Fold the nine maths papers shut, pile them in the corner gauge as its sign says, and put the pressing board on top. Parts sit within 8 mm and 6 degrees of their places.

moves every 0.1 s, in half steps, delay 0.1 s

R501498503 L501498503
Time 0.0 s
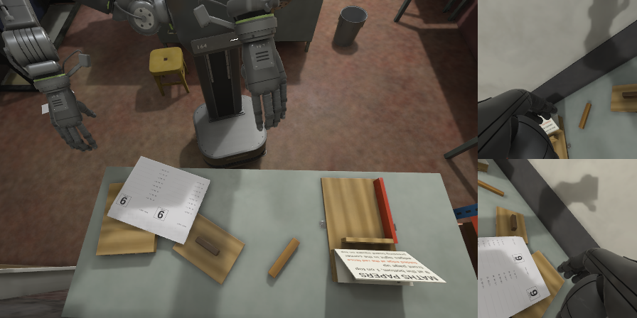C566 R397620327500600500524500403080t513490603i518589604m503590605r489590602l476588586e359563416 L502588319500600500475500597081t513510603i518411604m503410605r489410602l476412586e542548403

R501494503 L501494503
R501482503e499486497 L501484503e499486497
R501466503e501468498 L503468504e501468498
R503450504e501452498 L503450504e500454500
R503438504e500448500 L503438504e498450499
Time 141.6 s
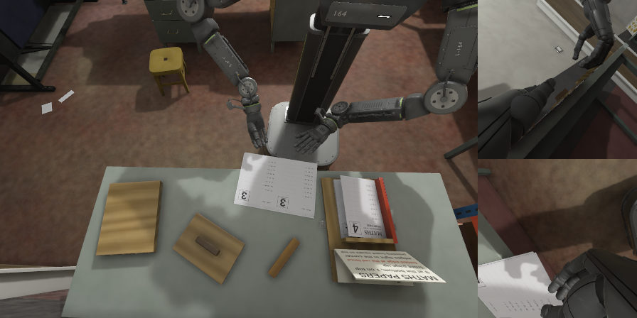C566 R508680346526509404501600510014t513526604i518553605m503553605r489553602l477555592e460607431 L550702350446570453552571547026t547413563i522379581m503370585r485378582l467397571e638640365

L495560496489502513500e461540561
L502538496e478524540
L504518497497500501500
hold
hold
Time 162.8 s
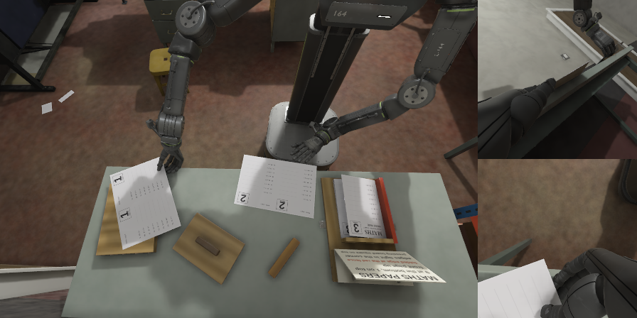C566 R424683326443550435532587538015t513526605i518553606m504553605r490553602l477555592e463605406 L548712346441563449547578542025t547413563i522379581m504372586r485378582l467397571e633645373

R566470528488498510500
R589468528483492512500
R611476528482482509500
R617484524483472507500
R613490519487462505500
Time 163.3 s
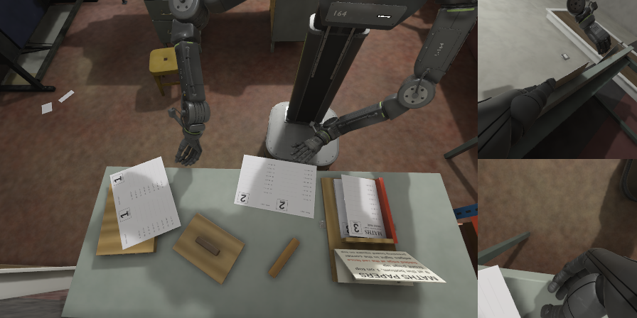C566 R443678332445539426523592531015t513526605i518553606m504553605r490553602l477556592e458600417 L548712346441563449547578542025t547413563i522379581m504372586r485378582l467397571e633645373

R601492516489456504500
R591494513493454501500
R584494510493452501500
R580496510494452499500
R576496508494452499500
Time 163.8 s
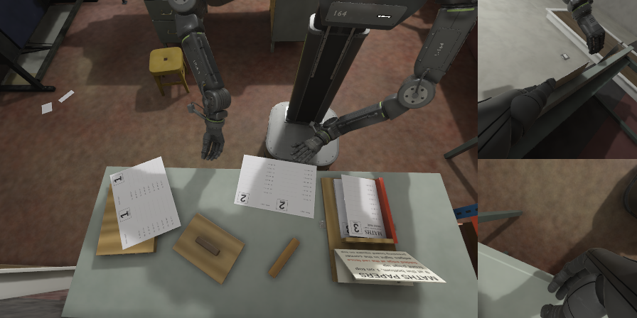C566 R464676334473533409512594531015t513526605i518553606m504553605r490553602l477556592e457597423 L548712346441563449547578542025t547413563i522379581m504372586r485378582l467397571e633645373

R576496508494454499500
R576496508493454501500
R582498509494454499500
R589498510491454500500
R597498512489456499500
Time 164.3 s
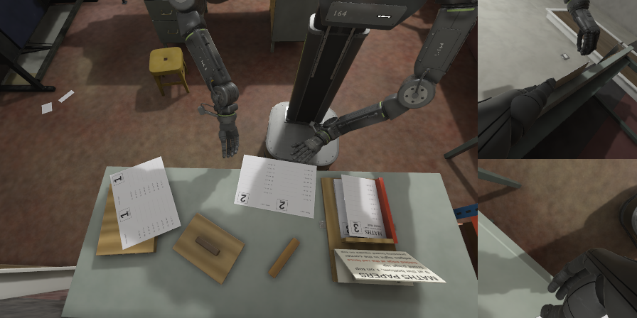C566 R482676335506528404501596528015t513526605i518553606m504553605r490553602l477556592e457597424 L548712346441563449547578542025t547413563i522379581m504372586r485378582l467397571e633645373

R606498516486462497500
R608502521484472497500
R593512532480484495500
R571522541478492494500
R545524540480498495500
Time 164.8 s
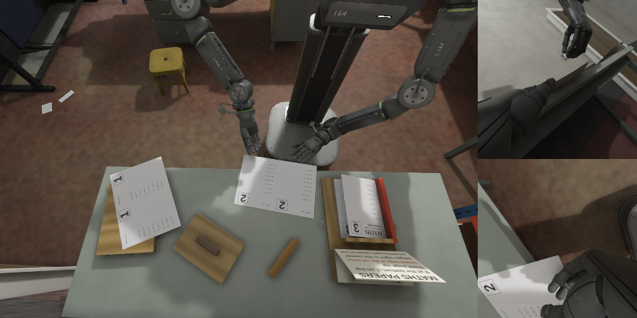C566 R504677340525516404499599516015t513526605i518553606m504553605r490553602l477556592e459604426 L548712346441563449547578542025t547413563i522379581m504372586r485378582l467397571e633645373

R529522532486500497500
R515514519492500498500
hold
hold
hold
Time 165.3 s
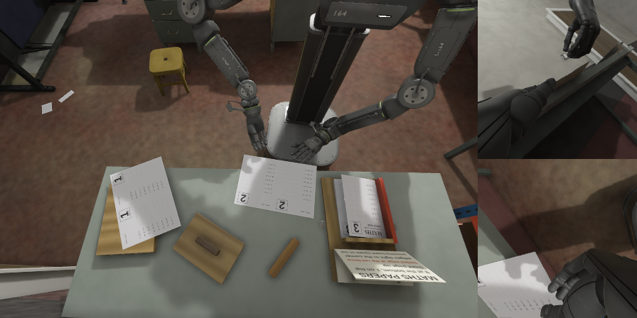C566 R507680344526509404501600510015t513526605i518553606m504553605r490553602l477556592e461608430 L548712346441563449547578542025t547413563i522379581m504372586r485378582l467397571e633645373

hold
L501500489
L499500479
R503498499 L498500477
L499498484
R503498499 L499494493e496494489
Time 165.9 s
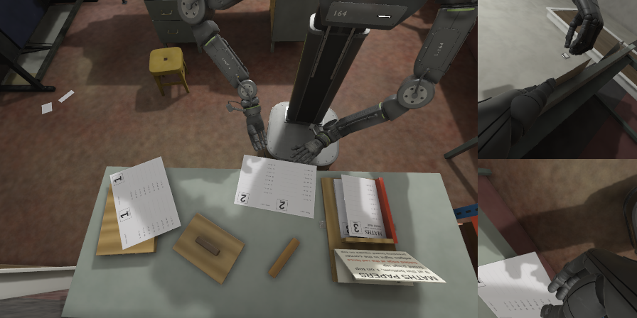C566 R507680344526509404501600509015t513526605i518553606m504553605r490553602l477556592e461608429 L548712342441563449547578542025t547413563i522379581m504372586r485378582l467397571e632644372

L501490498
R501498498 L501486498
L503484499
L503478499
L502472501
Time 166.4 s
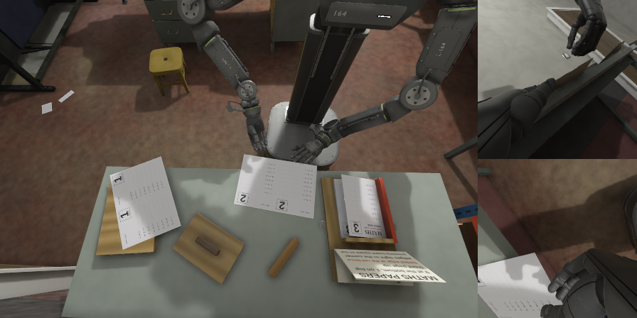C566 R507680343526509404501600510015t513526605i518553606m504553605r490553602l477556592e461608429 L548709342442563449548577542025t547413563i522379581m504372586r485378582l467397571e633643370

R503498499 L499462497
R501498498 L500456496
R501498489 L501458494
R497498479 L501468494
R493498463 L500478496
